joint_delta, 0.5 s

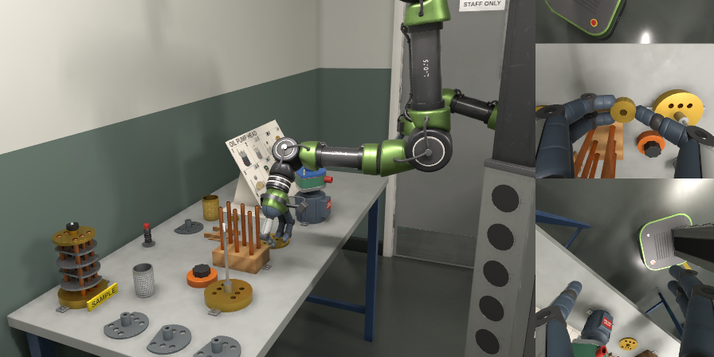R joints -23 -22 127 -22 -70 -146, 368 -142 202, 1 0 -100, -98 18 -1, 120, tips 0 -69 145, 12 68 147, -12 68 146. L joints 36 -14 103 -40 -82 -98, 285 457 102, 0 1 -100, -42 91 1, 20, tips 0 19 129, 12 -19 131, -12 -18 130. Torso joints 816. Base. Camera -648 1112 646, 79 -54 -30, -57 -82 -3

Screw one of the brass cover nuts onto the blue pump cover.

R500500500501500500501t500500500i500500500 L267533550501366532485t500494498i500505498m500504498 B500500500
